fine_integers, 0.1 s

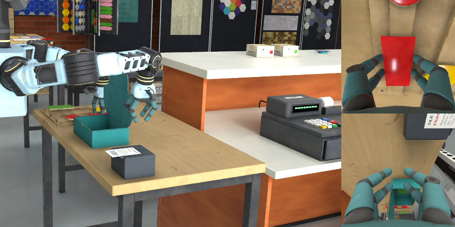R 468 -290 143, 0 26 -97, -100 0 0, 24, tips 19 -20 131, 19 20 131, -19 20 131, -19 -20 131. L 540 281 10, 0 0 -100, -7 100 0, 58, tips 18 36 131, 19 -37 131, -19 -37 131, -19 36 131. Base. Camera -266 -1884 581, 46 86 -24, 88 -46 4
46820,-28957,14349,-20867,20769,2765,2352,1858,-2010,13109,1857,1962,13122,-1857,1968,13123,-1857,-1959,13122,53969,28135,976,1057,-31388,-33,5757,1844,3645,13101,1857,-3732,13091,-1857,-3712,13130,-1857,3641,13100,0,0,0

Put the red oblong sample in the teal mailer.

46806,-28969,14352,-20867,20770,2763,2386,1858,-2023,13113,1857,1987,13129,-1857,1989,13129,-1857,-1984,13129,53967,28129,987,1056,-31386,-38,4018,1844,2545,13001,1857,-2032,12891,-1857,-2012,12930,-1857,2041,12900,-10,-21,0
